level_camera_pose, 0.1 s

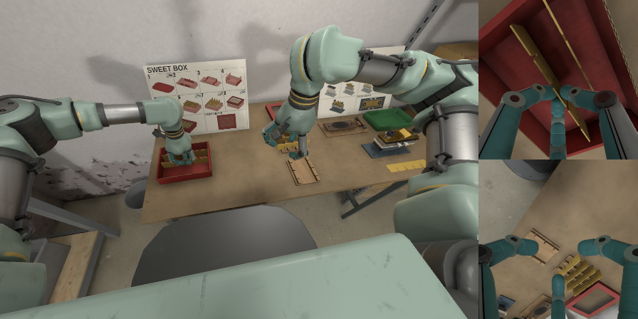R 136 357 311, 0 100 1, -34 -1 94, 53, tips 0 -35 135, 30 18 135, -30 17 135. L -219 522 380, -6 100 -2, -16 1 99, 7, tips 0 12 146, 10 -6 146, -10 -6 146. Base. Head -10 53. Camera 1397, 0 80 59, 100 0 0
R534589328500600501466499594053t500500500i500500500m500500500 L445630345494600498484501599007t500500500i500500500m500500500 B500500500 E500500

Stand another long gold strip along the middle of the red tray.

R534589328500600501466499594054 L445630345494600498484501599006t500498500i499500500m501500500
